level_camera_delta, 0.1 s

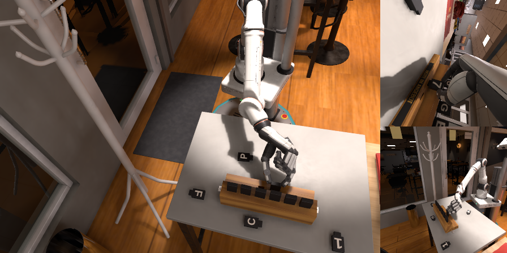R 191 964 454, -26 47 -84, 95 -3 -32, 15, tips 20 42 176, 21 93 177, 9 64 90, -14 60 80, -31 59 72. Base. Camera 1900, -11 79 60, 99 13 0

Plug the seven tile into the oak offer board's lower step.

R500508501501500500485t503521494i503479494m500500500r500500500l501500500 B500500500
